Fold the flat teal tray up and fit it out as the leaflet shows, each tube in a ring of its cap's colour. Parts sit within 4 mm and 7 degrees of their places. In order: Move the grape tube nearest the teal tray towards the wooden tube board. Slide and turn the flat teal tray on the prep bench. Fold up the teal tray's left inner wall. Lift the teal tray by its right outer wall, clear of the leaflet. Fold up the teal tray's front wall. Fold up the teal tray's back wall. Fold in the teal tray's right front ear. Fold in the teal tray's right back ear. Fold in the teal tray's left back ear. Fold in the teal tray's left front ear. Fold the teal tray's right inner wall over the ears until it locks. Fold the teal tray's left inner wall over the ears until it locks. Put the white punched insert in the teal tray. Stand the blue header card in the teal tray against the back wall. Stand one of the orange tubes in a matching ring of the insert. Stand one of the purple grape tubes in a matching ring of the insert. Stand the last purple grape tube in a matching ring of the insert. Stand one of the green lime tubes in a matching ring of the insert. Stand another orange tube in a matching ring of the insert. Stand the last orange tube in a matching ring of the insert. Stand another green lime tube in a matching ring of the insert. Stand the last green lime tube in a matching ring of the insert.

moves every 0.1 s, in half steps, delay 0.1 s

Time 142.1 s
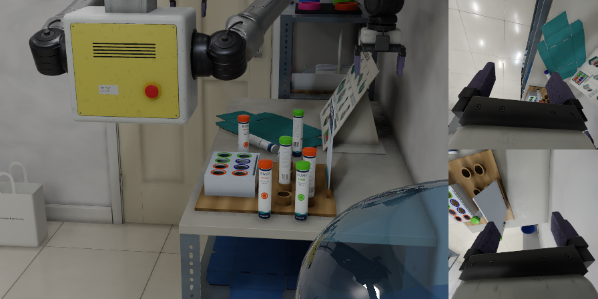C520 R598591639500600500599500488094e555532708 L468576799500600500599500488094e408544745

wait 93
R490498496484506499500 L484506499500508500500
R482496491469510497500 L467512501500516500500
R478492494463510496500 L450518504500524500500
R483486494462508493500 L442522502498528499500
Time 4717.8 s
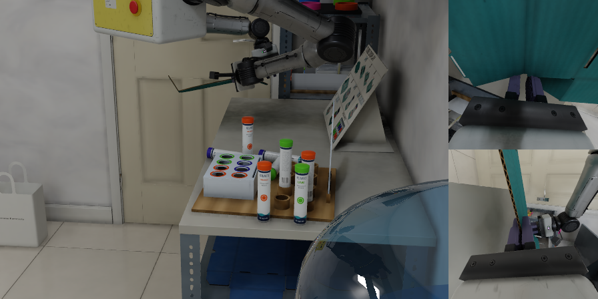C520 R510623766479531593480406527002e577575676 L543634814527593474404529503014e452577809

L499502509510522495500
L497504508511522493500
L497504508511524493500
L496506510511528493500
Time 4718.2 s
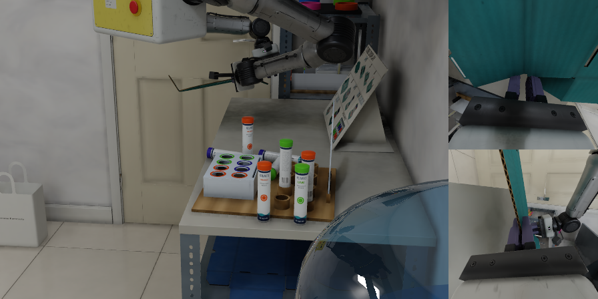C520 R510623766480531593480406528002e576576676 L544633813527593474405530507014e452577808

L496506510514530492500
L495506511515530491500
L495506511515532491500
L495508511515532491500
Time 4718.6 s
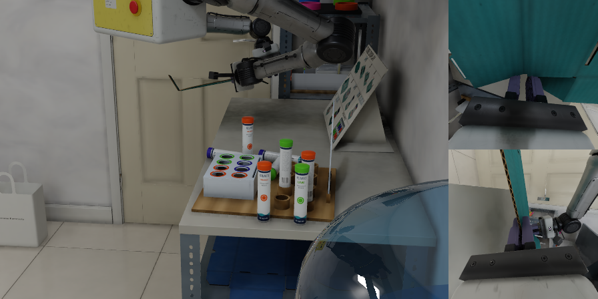C520 R509624767479532593481406528002e576576676 L544633813527592473406532512014e453577808

L495508511517532492500
L493508512517530492500
hold
hold
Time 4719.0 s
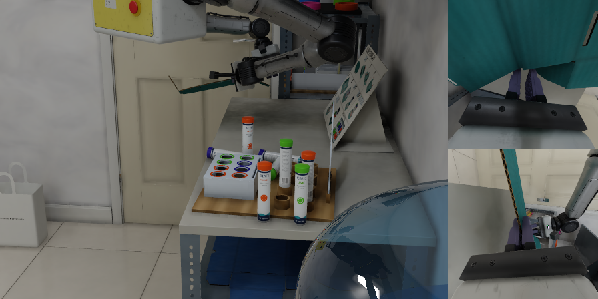C520 R510623765478532592480406527002e577575675 L544634814528593476410534527013e452577809

hold
L501500503
L501502503
L501502503
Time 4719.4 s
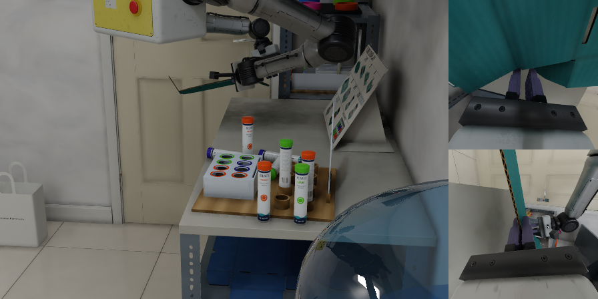C520 R510623765479532592480406527002e577575675 L544634815528593476410534528013e452577809

L500502504
L500502507
hold
L501500506
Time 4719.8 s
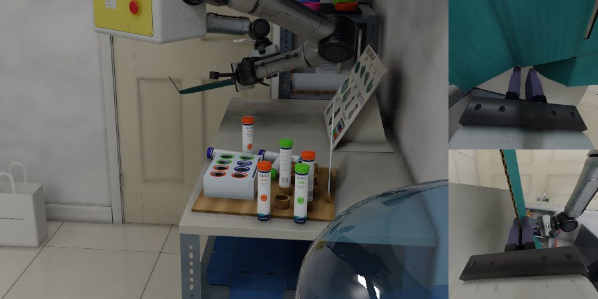C520 R510623765479532592480406527002e577575675 L544634816528593476410534528013e453577808

hold
L501502503
L501502503
hold
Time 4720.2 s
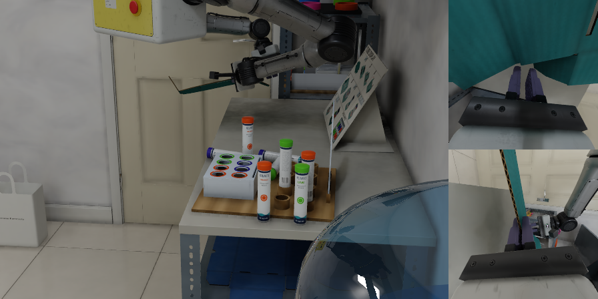C520 R510623765479532592480406527002e577575675 L544635817528593476410534528013e453577808

hold
hold
L494486513
L489470526
L483448539
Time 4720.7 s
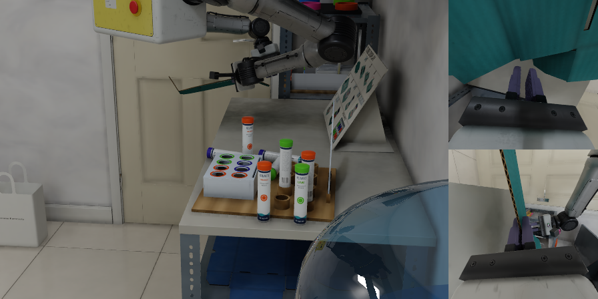C520 R510623765479532592480406527002e577575675 L543632819528593476410534528013e452575810

L478434543
L476426542e476460532
L477430537e478460529
L482444529
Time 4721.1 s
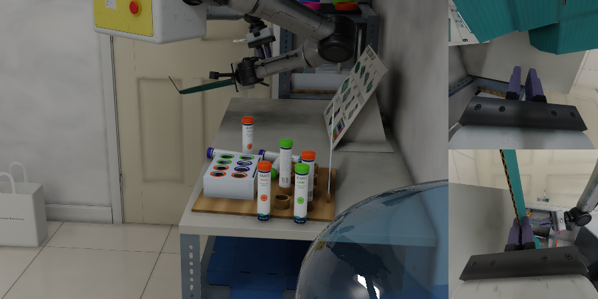C520 R509623765479532592480406527002e577575675 L538617828528593476410534528013e447568816

L487462518
L493480507
hold
hold
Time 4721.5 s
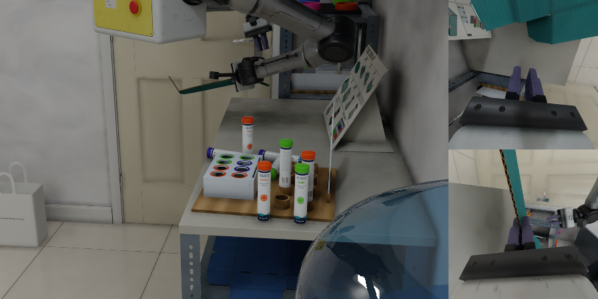C520 R510623765479532592480406527002e577575675 L536611831528593476410534528013e445565818

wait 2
L504496479496494500503
L510492454492486497496
L513488437489480495500
L513486433489478495495
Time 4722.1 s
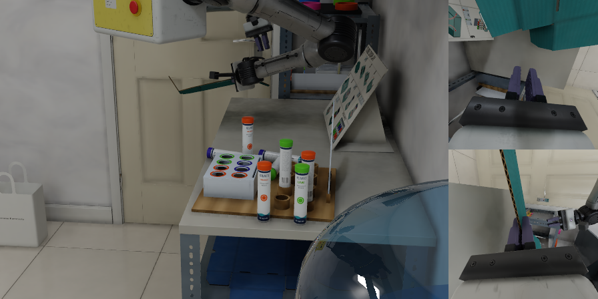C520 R510623765478532592480406527002e577575675 L538610824530592475409536521014e443567817

L514484431489478495500
L516484428487478494492
L516484428487478494500
L514486428486478496495
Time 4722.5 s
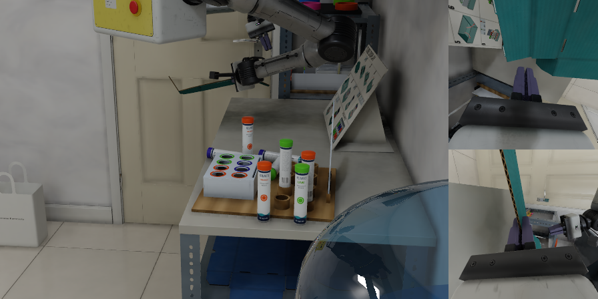C520 R510623765479532592480406527002e577575675 L541607809538588472409540502002e441571817

L515490434486478496500e499512494
L518496441489480495500
L517510457492488497500
L517520473
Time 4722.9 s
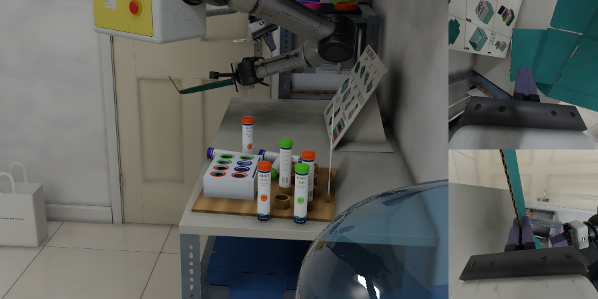C520 R510623765479532592480406527002e577575675 L544605795545584471411543484000e442574815

L517526484500498500500
L516528489
L514528492
L511524493
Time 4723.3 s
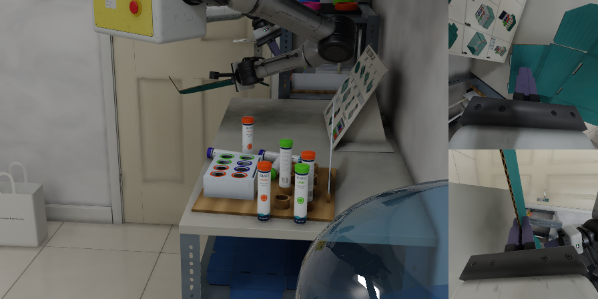C520 R510623765479532592480406527002e577575675 L548611792546584471411542483000e446577812

L511520493
L510520495
L509520494
L507520493
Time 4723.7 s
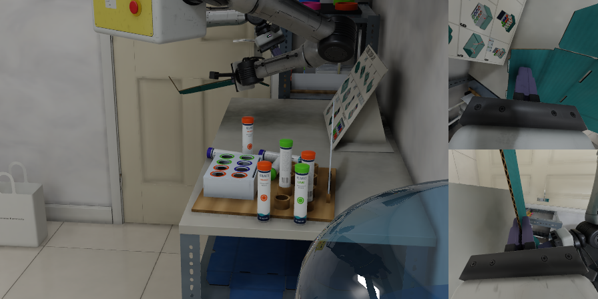C520 R510623765479532592480406527002e577575675 L550616790546584471411542483000e448579810

L509520494
L509518494
L505510496
L501504498
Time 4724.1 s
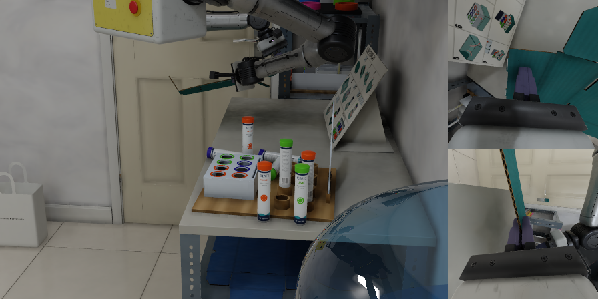C520 R510623765479532592480406528002e577575675 L552619789546584471411542483000e449580808

hold
hold
L502510497
L504518493
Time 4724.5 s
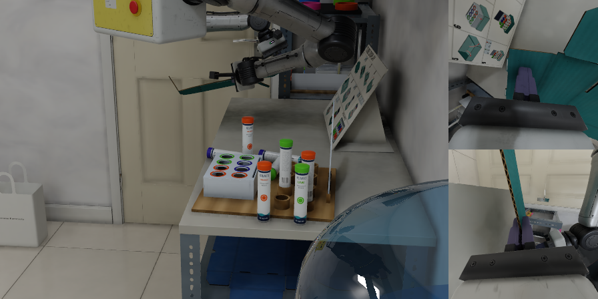C520 R509623765479532592480406528002e577575675 L552620789546584471411543483000e449581808

L504524490
L503522492
L500524493
L500522493
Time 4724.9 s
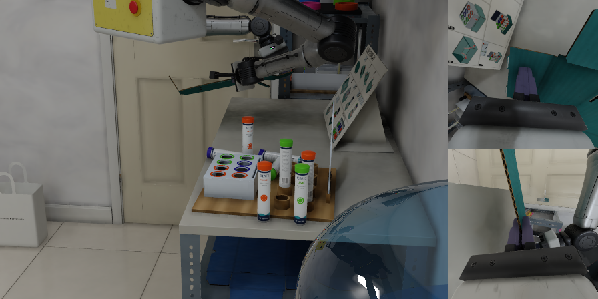C520 R510623765479532592480406528002e577575675 L552625787546584471411542483000e450583806

L500514496
L501502498
L500486504
L498474511
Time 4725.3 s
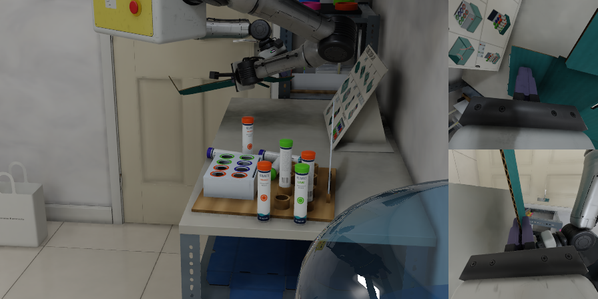C520 R510623765479532592480406528002e577575675 L552626787546584471411542483000e450583806

L494466513
L492464514
L486460515
L482456514
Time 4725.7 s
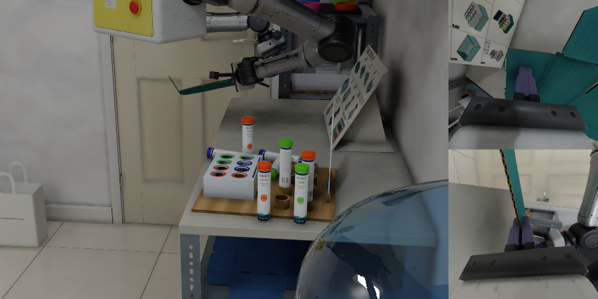C520 R510623765479532592480406527002e577575675 L550618790546584471411542483000e448580809

L479454515
L479456515
L483462513e483476520
L486470510
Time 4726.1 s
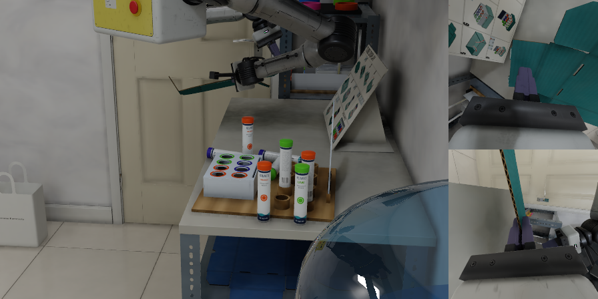C520 R510623765479532592480406527002e577575675 L546609793546584471411543483000e444576814

L493484507
L499494502
hold
hold
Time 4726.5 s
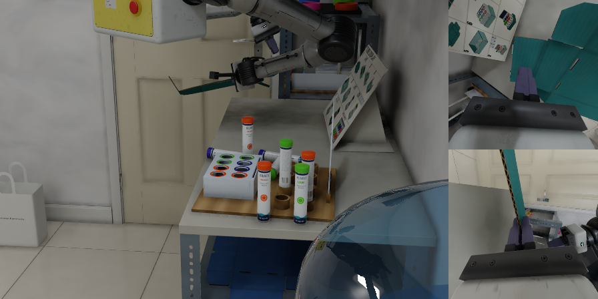C520 R510623765479532592480406527002e577575675 L545607793546584471411542483000e443574814

L494482510
L485464524
L475448541502502501500
L461444551504502505500
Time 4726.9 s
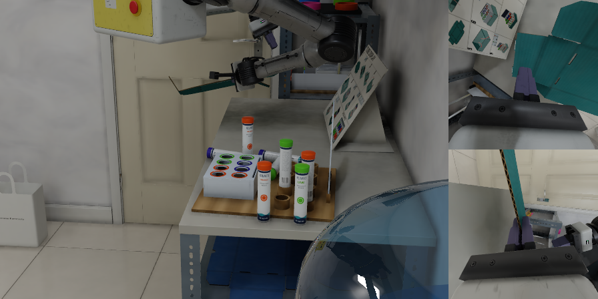C520 R510623765479532592480406527002e577575675 L542600798545584471411542483000e440571817

L443456559510506514500
L426478562517510522500
L416492563519510526500
L413496564520510529500
